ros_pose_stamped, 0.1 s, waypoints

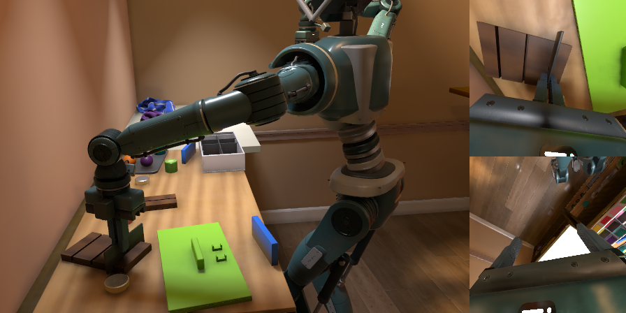R 296 -293 1160, 0 0 -100, 0 100 0, 110. L 206 700 897, 0 1 -100, -97 -26 0, 6. Base. Camera -430 1154 1332, 57 -76 -32, -81 -59 -2
right_pose: {position: {x: 0.2957, y: -0.2931, z: 1.1601}, orientation: {x: 0.000, y: 1.000, z: 0.000, w: 0.000}}
right_gripper: {position: 0.1100}
left_pose: {position: {x: 0.2063, y: 0.7003, z: 0.8966}, orientation: {x: -0.794, y: 0.608, z: 0.002, w: 0.003}}
left_gripper: {position: 0.0055}
base: {forward: 0.0000, left: 0.0000, turn_left: 0.000}

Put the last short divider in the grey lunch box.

left_pose: {position: {x: 0.2065, y: 0.7002, z: 0.8969}, orientation: {x: -0.790, y: 0.613, z: -0.001, w: 0.000}}
left_gripper: {position: 0.0000}
